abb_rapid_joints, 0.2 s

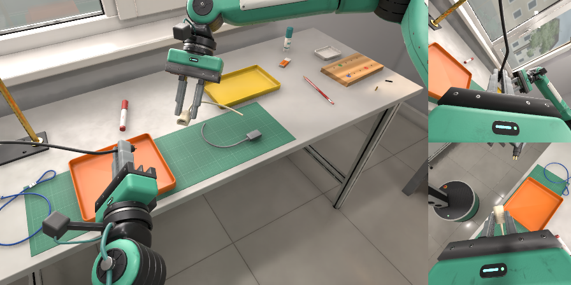R joints -24 106 16 91 144 -72 89, 533 -491 191, 13 62 -78, 99 -10 9, 23. L joints 68 -2 -79 81 -4 -14 -60, 611 -339 221, 39 -92 5, -60 -21 77, 9. Torso joints 555. Camera 403 -27 588, 10 -69 -72, -99 -14 -1
T_ROB_R: MoveAbsJ [-24.4,106.1,16.0,91.2,143.8,-71.7,89.5], vmax, fine, tool0;
T_ROB_R: g_MoveTo 22.7;
T_ROB_L: MoveAbsJ [68.4,-2.5,-78.7,81.0,-3.9,-13.5,-60.0], vmax, fine, tool0;
T_ROB_L: g_MoveTo 8.7;
Set_torso [555.4];

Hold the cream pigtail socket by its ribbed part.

T_ROB_R: MoveAbsJ [-20.7,105.8,13.9,94.9,142.6,-65.1,99.8], vmax, fine, tool0;
T_ROB_R: g_MoveTo 0.0;
T_ROB_L: MoveAbsJ [69.1,-2.9,-78.6,80.6,1.4,-16.1,-56.2], vmax, fine, tool0;
T_ROB_L: g_MoveTo 0.5;
